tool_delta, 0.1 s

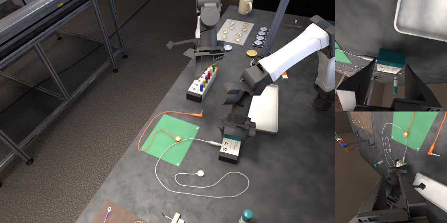R 57 549 620, -1 70 -71, 3 71 70, 34. L 187 754 499, -20 84 -50, 94 2 -34, 75. Camera 792, -6 76 65, 100 8 0

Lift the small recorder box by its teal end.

R500500500500500500500 L507500512498501501500
